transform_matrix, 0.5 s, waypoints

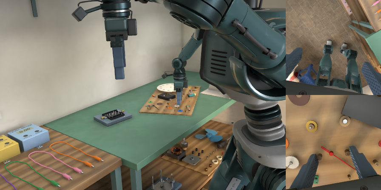R 133 -661 23, 1 -1 -100, -25 -97 0, 58. L 392 140 410, 0 0 -100, 0 -100 0, 110. Base. Camera 352 837 571, -1 -95 -32, -100 3 -5
right matrix: 0.969 -0.248 0.010 0.133 -0.248 -0.969 -0.006 -0.661 0.011 0.003 -1.000 0.023; gripper: 0.058
left matrix: 1.000 0.000 0.000 0.392 0.000 -1.000 0.000 0.140 0.000 0.000 -1.000 0.410; gripper: 0.110
base: 0.000 0.000 0.000

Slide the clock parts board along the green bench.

right matrix: 0.983 -0.182 0.008 0.154 -0.182 -0.983 -0.008 -0.564 0.009 0.006 -1.000 0.023; gripper: 0.049
